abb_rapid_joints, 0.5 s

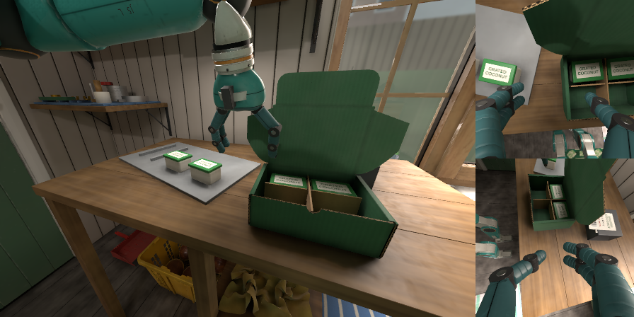R joints 47 62 -4 111 92 -90 44, 477 -230 201, 20 54 -82, 98 -7 19, 25, tips 0 -22 145, 12 21 147, -12 21 147. L joints 85 59 -60 119 -113 89 -17, 493 138 141, 34 -3 -94, -7 -100 0, 94, tips 0 56 146, 12 -55 147, -12 -55 147. Torso joints 445. Base. Head 22 22. Camera 191 35 244, 86 35 -37, 37 -93 0
T_ROB_R: MoveAbsJ [46.9,62.1,-4.5,111.5,92.1,-89.9,44.5], vmax, fine, tool0;
T_ROB_R: g_MoveTo 25.4;
T_ROB_R: Set_thumb [0.0,-21.7,145.0];
T_ROB_R: Set_index [11.5,21.0,146.6];
T_ROB_R: Set_middle [-11.5,20.7,146.6];
T_ROB_L: MoveAbsJ [84.6,58.7,-60.0,118.5,-112.6,88.7,-17.2], vmax, fine, tool0;
T_ROB_L: g_MoveTo 94.3;
T_ROB_L: Set_thumb [0.0,56.2,145.6];
T_ROB_L: Set_index [11.5,-55.1,146.6];
T_ROB_L: Set_middle [-11.5,-55.2,146.6];
Set_torso [445.3];
Set_base [0.0,0.0,0.0];
Set_head [22.0,21.8];

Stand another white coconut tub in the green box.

T_ROB_R: MoveAbsJ [46.9,62.1,-4.6,111.5,92.1,-90.0,44.6], vmax, fine, tool0;
T_ROB_R: g_MoveTo 25.6;
T_ROB_R: Set_thumb [0.0,-21.8,145.0];
T_ROB_R: Set_index [11.5,20.6,146.5];
T_ROB_R: Set_middle [-11.5,20.8,146.5];
T_ROB_L: MoveAbsJ [77.8,71.4,-57.2,109.4,-104.4,78.7,-45.0], vmax, fine, tool0;
T_ROB_L: g_MoveTo 94.9;
T_ROB_L: Set_thumb [0.0,56.2,145.5];
T_ROB_L: Set_index [11.5,-55.4,146.5];
T_ROB_L: Set_middle [-11.5,-55.6,146.6];
Set_head [21.9,21.8];
